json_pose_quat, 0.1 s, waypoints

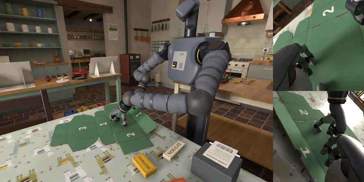R 383 -52 39, 14 10 -98, 81 55 17, 36, tips 16 11 110, 15 80 110, 6 44 74, -10 40 66, -21 39 60. L 526 23 -2, 2 -1 -100, -42 91 -1, 25, tips 16 -19 106, 16 -75 107, 6 -43 74, -10 -40 66, -21 -39 60. Base. Camera 699 728 433, -35 -88 -30, -93 38 -1
{"right": {"position": [0.383, -0.052, 0.039], "rotation": [0.041, 0.466, 0.881, 0.077], "gripper": 0.036, "thumb": [0.016, 0.011, 0.110], "index": [0.015, 0.080, 0.110], "middle": [0.006, 0.044, 0.074], "ring": [-0.010, 0.040, 0.066], "little": [-0.021, 0.039, 0.060]}, "left": {"position": [0.526, 0.023, -0.002], "rotation": [0.006, -0.213, 0.977, -0.006], "gripper": 0.025, "thumb": [0.016, -0.019, 0.106], "index": [0.016, -0.075, 0.107], "middle": [0.006, -0.043, 0.074], "ring": [-0.010, -0.040, 0.066], "little": [-0.021, -0.039, 0.060]}, "base": [0.000, 0.000, 0.000]}

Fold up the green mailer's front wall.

{"right": {"position": [0.405, -0.052, 0.057], "rotation": [0.042, 0.465, 0.881, 0.078], "gripper": 0.033, "thumb": [0.014, 0.014, 0.108], "little": [-0.021, 0.039, 0.059]}, "left": {"position": [0.524, 0.025, -0.022], "rotation": [0.000, -0.220, 0.975, -0.002], "gripper": 0.031, "thumb": [0.017, -0.017, 0.108], "index": [0.014, -0.082, 0.110], "ring": [-0.009, -0.040, 0.066]}, "base": [0.000, 0.000, 0.001]}
